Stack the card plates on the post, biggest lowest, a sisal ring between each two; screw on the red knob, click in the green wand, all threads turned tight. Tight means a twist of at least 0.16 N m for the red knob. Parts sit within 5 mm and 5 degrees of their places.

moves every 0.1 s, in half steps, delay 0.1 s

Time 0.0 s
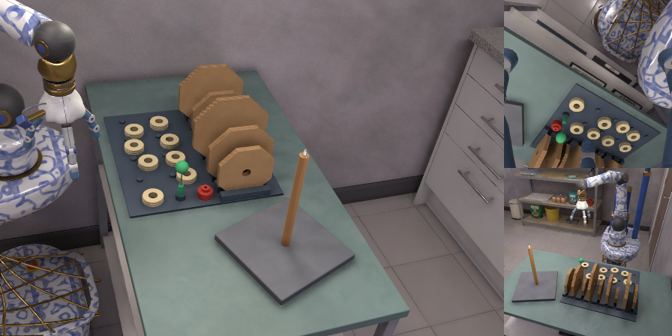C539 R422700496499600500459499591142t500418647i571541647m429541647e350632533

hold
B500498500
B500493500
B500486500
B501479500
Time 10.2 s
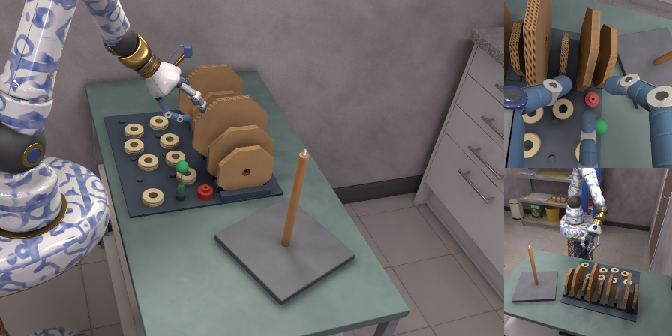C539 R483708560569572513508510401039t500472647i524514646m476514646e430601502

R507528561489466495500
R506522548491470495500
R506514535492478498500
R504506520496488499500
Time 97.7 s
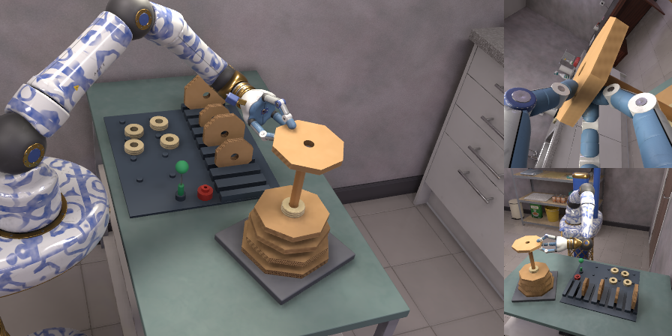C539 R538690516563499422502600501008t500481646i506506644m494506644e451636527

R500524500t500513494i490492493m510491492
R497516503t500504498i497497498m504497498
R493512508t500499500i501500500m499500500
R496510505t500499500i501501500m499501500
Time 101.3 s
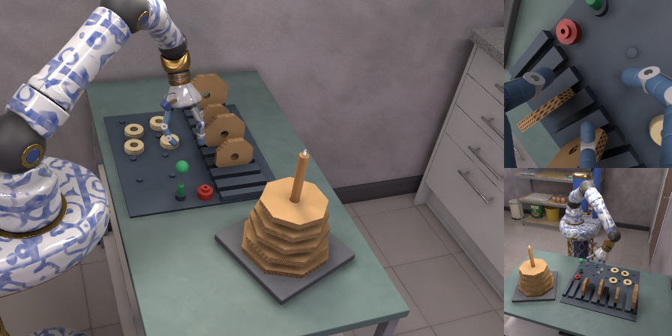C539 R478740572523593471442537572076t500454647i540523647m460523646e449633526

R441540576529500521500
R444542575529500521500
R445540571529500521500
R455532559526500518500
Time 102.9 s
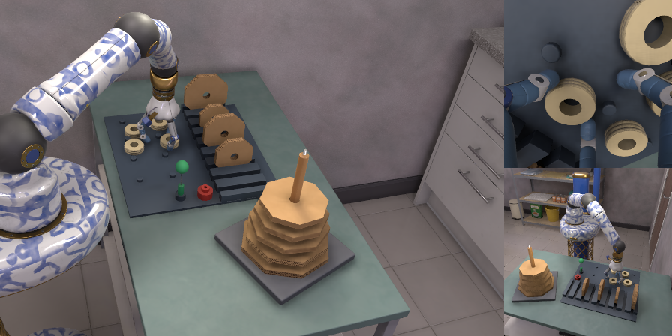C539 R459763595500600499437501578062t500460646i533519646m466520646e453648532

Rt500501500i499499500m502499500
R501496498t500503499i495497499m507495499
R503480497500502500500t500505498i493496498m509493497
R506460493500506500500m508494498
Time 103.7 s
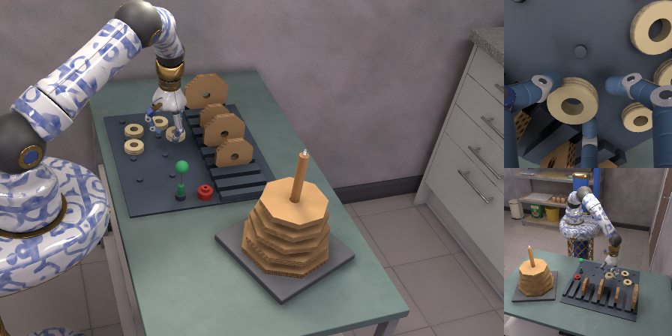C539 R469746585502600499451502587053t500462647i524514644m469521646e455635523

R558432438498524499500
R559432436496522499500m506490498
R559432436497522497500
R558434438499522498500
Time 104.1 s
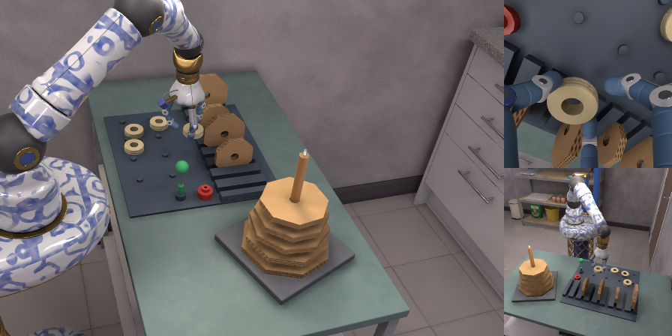C539 R482731571504600498467503594053t500462647i524514644m469520647e457623511

R560434439499522498500
R560436439497522497500
R559436436496522499500
R559436436498522499500
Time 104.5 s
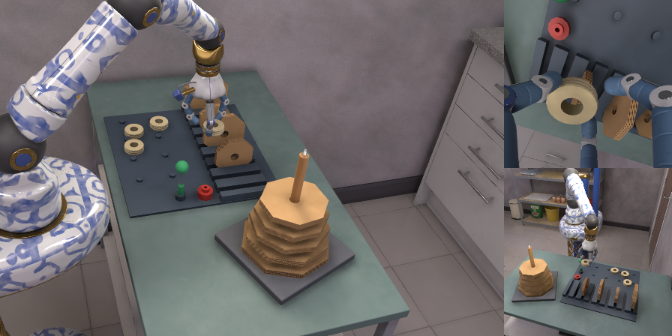C539 R496717558505600496483505598053t500462647i524514644m468520647e457615500

R561436437499522498500
R560436439499522498500
R559436436497522497500
R560436434497522497500
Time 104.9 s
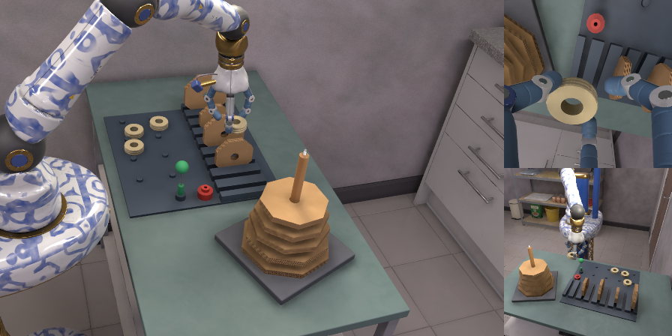C539 R508704546506600495499506600053t500462647i524514644m468520647e456610492

R561438437499520498500
R563440436499520498500
R564442434499522498500m505490498
R562442433497522497500
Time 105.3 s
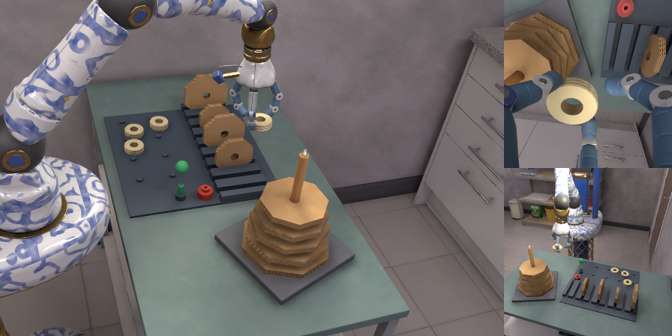C539 R522690532507600493515506599053t500462647i524514644m468520647e457609486

R564446434497522497500
R566454432499522498500
R572470428499520498500
R571486430499516498500
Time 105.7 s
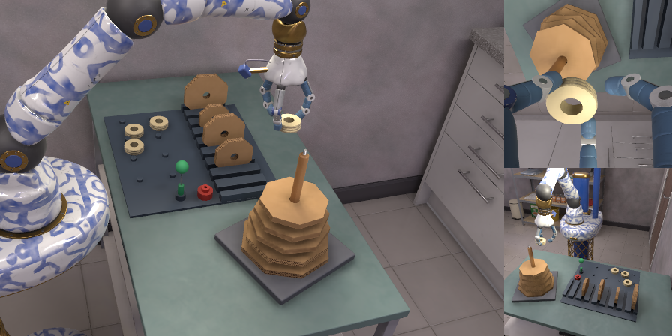C539 R539680515507599491532507594053t500462647i524514644m467519647e462612482

R562498439499512498500
R547504456499508498500
R526504476
hold
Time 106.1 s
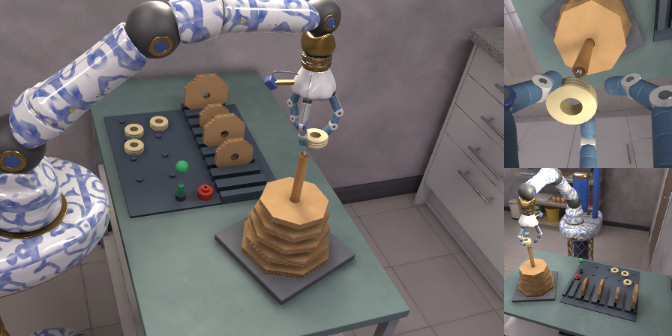C539 R548681507507599490537507593053t500462647i524514644m467519647e469618481

hold
hold
R482510503
R469522505
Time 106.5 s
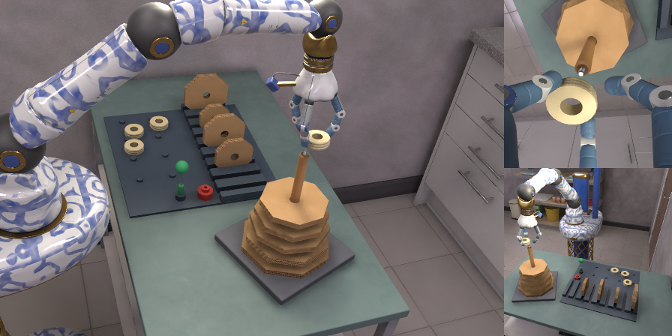C539 R547682507507599490537507593053t500462647i524514644m467519647e468617480

R475528505
R489532501
R498534499
R500532500
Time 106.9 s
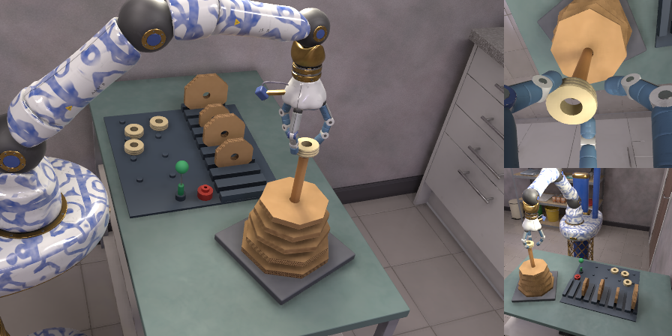C539 R543689508507599490537507593053t500462647i524514644m467519647e466615480

R500530500499500498500
R500532500495500496500
R499538502486500490500
R497548503478500483500
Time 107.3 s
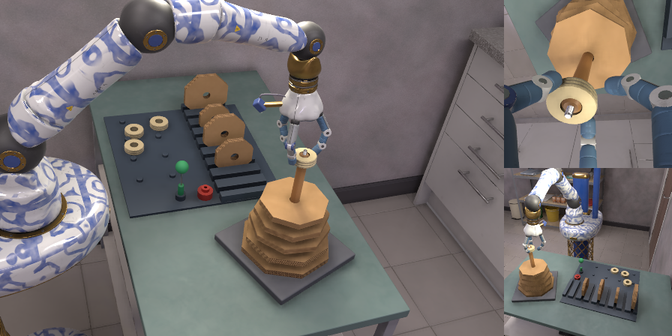C539 R544697508511598485537510592053t500462647i524514644m467519647e466615482

R497552503475500480500
R497554503473500479500
R498552501476500482500
R499550502483500487500t500505499m505493498
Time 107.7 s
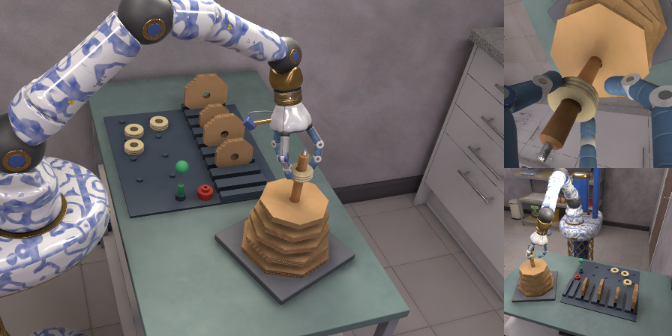C539 R543708507526591467539521589053t500462647i524514644m467519647e464616491

R499550502490500493500t500502500m502498500e511520520
R498550499497500497500t500499500m499500500
R500532500t500499500i501501500m499501500
Rt500498500i502501500m498501500
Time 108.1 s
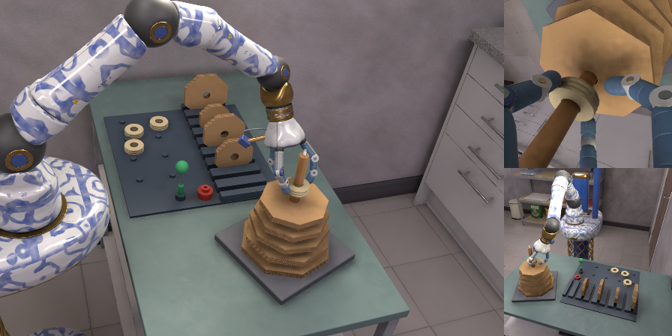C539 R543718508529589464540523589055t500460647i524514644m466520647e466620494

R498500499t500498500i503502500m498501500
Rt500495500i507504501m495502500
Rt500493500i513507502m494503500
Rt500495500i512507502m496502500
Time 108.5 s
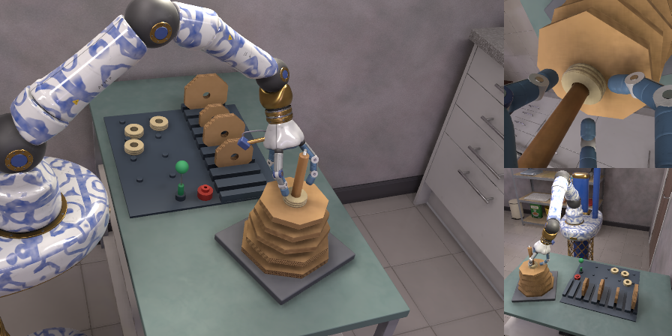C539 R543718508529589464540523589070t500454647i534519646m461523647e466620494

hold
R497496503
R486484519i502501500
R474478536501498498500
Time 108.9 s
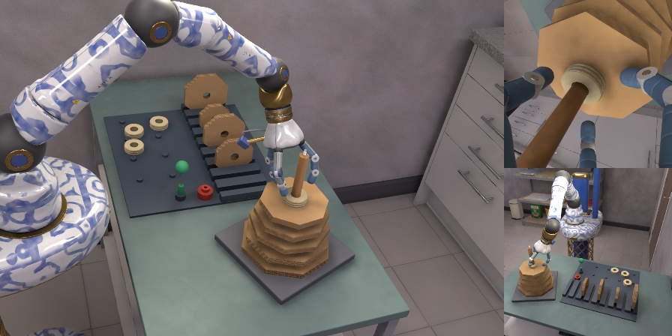C539 R541716510529589464540523589076t500453647i539523647m460523647e465619495

R464486556501492496500i501501500
R457498573504486495500t500504500i496498500m504498500
R451506586504484493500t500510500i491495500m508495500
R448508589504484493500t500512500i490494500m511494500
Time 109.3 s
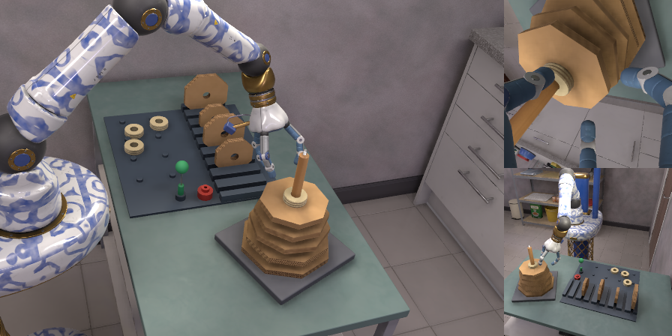C539 R531716527537588469532519593064t500460647i534520647m465520647e458616500

R446510590504484493500t500513500i490494500m511494500
R448510591504484493500t500502499i498499499m503498499
R448512591504484493500t500506498i493496498m507496498
R448512589504484493500t500504500i497498500m503498500
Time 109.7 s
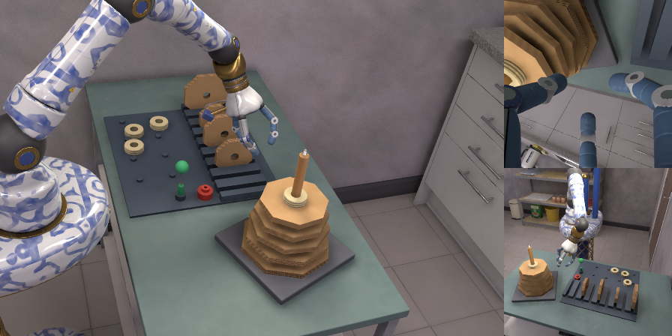C539 R521718544544587476523515596049t500467646i528516646m472516646e451616508

R448512589505484491500m503498501
R448510589507484492500t500499501i501501501m500500501
R448510591506482493500t500503499i495497499m506497498
R448512591504482493500t500502500i498499500m501499500
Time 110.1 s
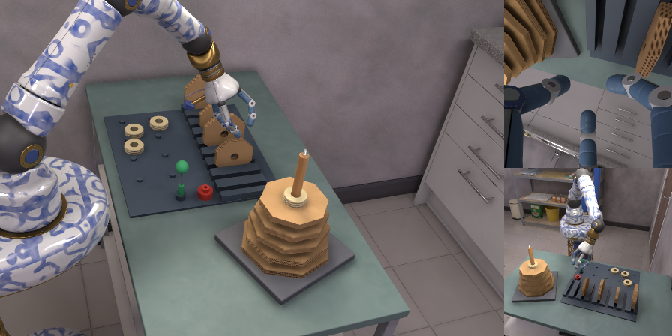C539 R509720564552584486511510599041t500471647i525515646m476514647e444618517

R448512589504484493500t500504499i497498499m504498499
R448510589504484493500t500500501i501500501m498501501
R448510589505484491500t500499500
R448512589507482492500
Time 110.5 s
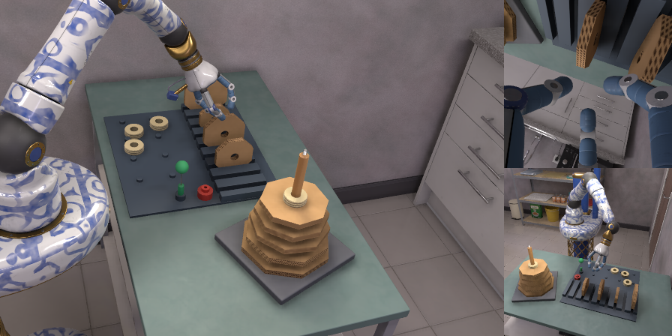C539 R497723584558581495499507600038t500473647i524513647m477513647e438624526

R446512588507482492500
R447510586505482491500e475532534
R446510588505480491500
R448512589507480492500
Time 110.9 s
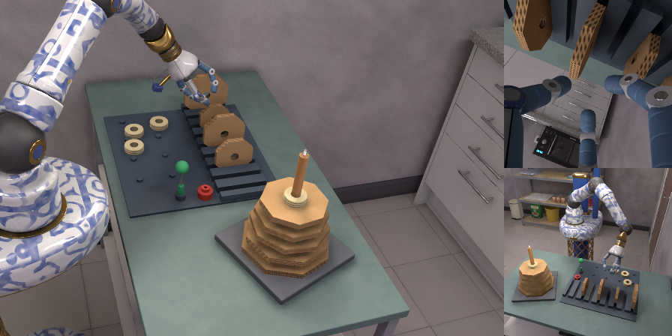C539 R483726607563577508483504599039t500472646i524514647m476514647e432631534

R451516587507480492500
R454518591507482492500
R456520591507482492500
R459520586505484491500
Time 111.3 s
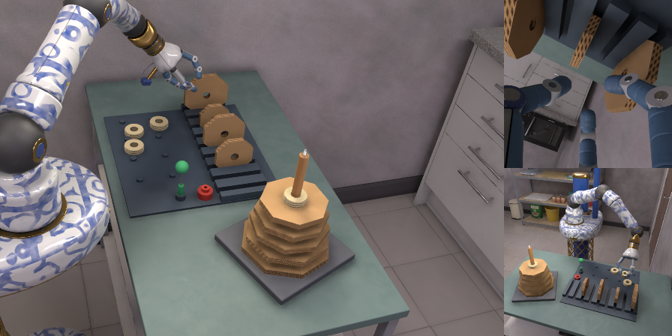C539 R474729624566573518472501596039t500472646i524514647m476514647e425643542

R468516570504488495500
R479512550503492497500
R491506524
hold
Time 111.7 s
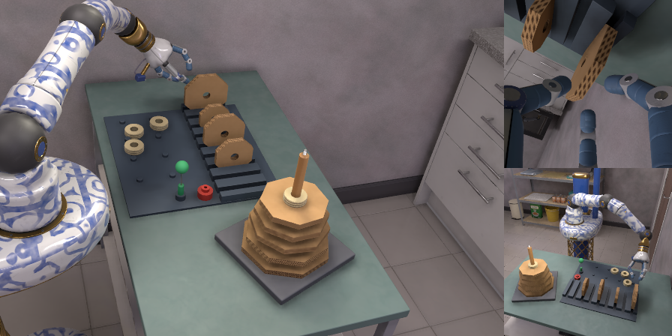C539 R468732636566571523466501594039t500472646i524514647m476514647e421655547

hold
hold
R513508504
R525520508502498501500t500502500i497499500m503498500
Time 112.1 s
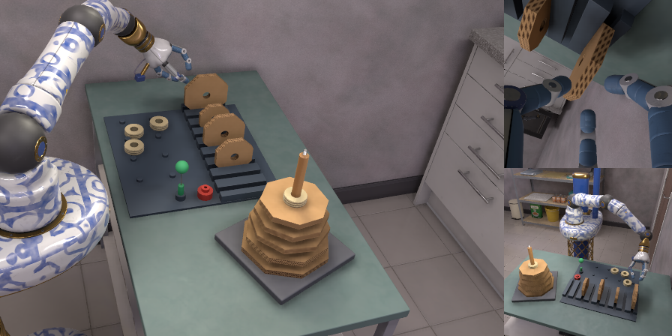C539 R469732636567571524466500594039t500472646i524514647m476514647e422656547

R531528509t500504500i495498500m505497500
R531528509i495497500
R527526508t500504501i495497500m505497500
R521520506501500498500t500504501i495497500m505497500
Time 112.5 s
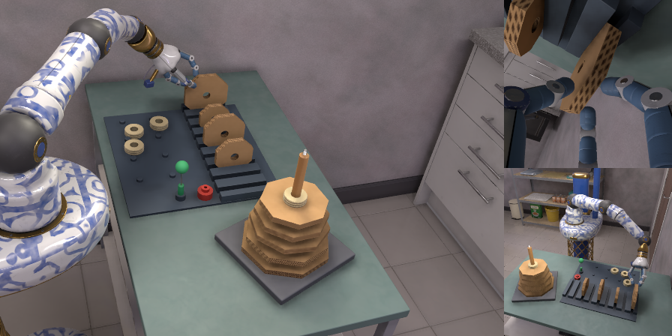C539 R475739638566571525465500594029t500476647i519511647m481511647e425665548

R511510503t500505500i495497500m505497500
Rt500506500i495497500m505497500
Rt500506500i495497500m505497500
Rt500501499i494496499m501499499
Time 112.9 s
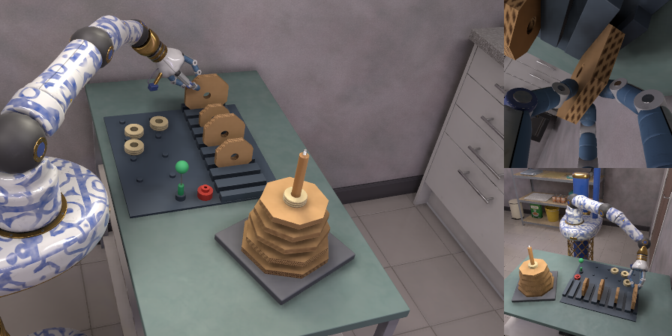C539 R477740639567570525465500594020t500481648i515509648m486509648e425668548

Ri493496499
Ri493495499
Ri494495499
Ri493495498
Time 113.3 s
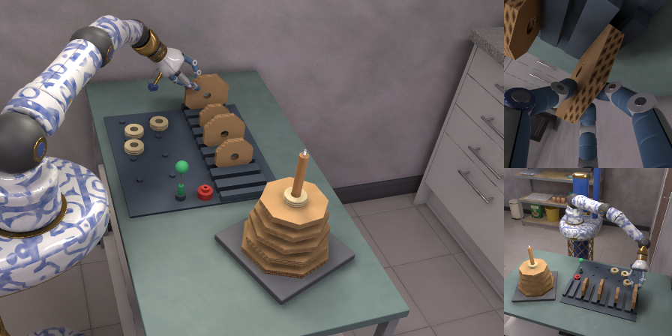C539 R477740639567570525465500594016t500479647i509507648m486508646e425668548

Rt500505498i494495496m504498498
Rt500511495i487491491m511494494
Rt500517492i481487485m518490489
Rt500518491i482486485m516490490
R500496500i484486487m512491492
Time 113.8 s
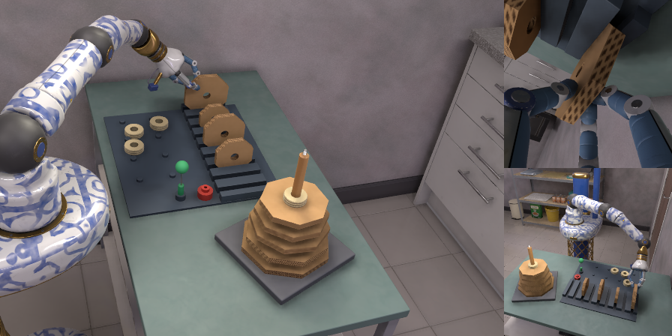C539 R477740639567570525465500594008t500480646i504506645m492506643e425668548

R500474500
R501448498498500499500i485486488
R503426489488502498500
R511412476476502495500
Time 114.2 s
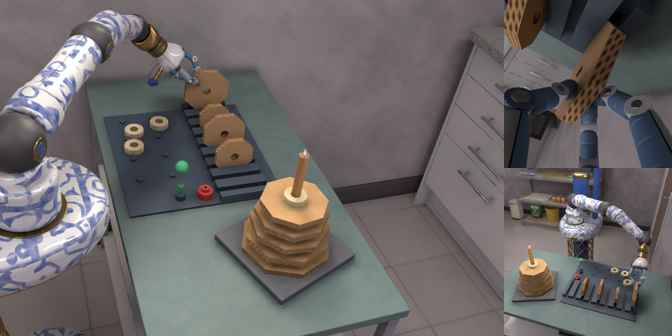C539 R477732639567570523465502594008t500480646i504506645m492506643e425662547

R522414456469504493500
R530422436465504492500
R535428425465504492500t500517492i486485488m511490493
R539436418465506492500
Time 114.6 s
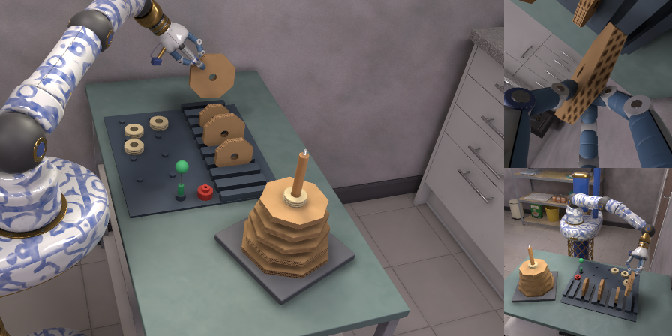C539 R482714628572570506468525591008t500480646i504506645m492506643e427651545

R541444414465506492500
R541448412466504490500
R544450411466504490500e518452474
R544454409465506492500
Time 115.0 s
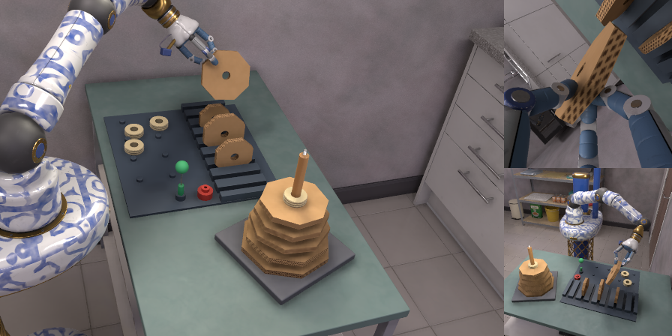C539 R492702609577563487474549583008t500480646i504506645m492505644e430639539

R544456409465506492500i487484488m510490492
R544458409465506492500
R545460407465506492500
R547460408465506492500
